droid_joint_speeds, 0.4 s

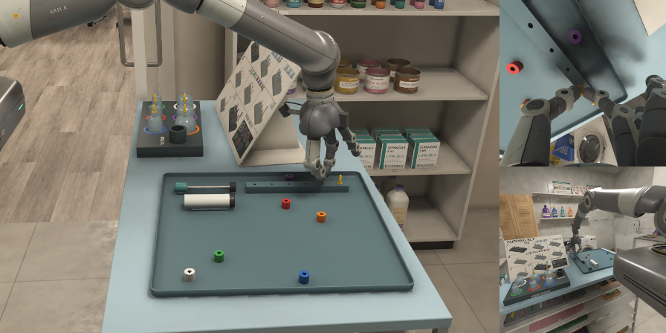R joints -15 67 -17 52 1 65 -71, 827 95 59, 13 1 -99, 61 79 9, 1, tips 0 -15 176, 30 108 170, 0 9 178, -30 109 170. Torso joints 834. Base. Camera 546 -1118 703, 8 88 -46, 100 -7 3

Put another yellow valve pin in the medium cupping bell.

[-0.08, -0.41, -0.07, 0.54, 0.07, -0.12, -0.08, 1.00, 0.000, 0.000, 0.000, 0.000, -0.020, 0.012, 0.000, 0.000, 0.000, 0.000, 0.003, -0.003, 0.001, 0.000, 0.000, 0.000]
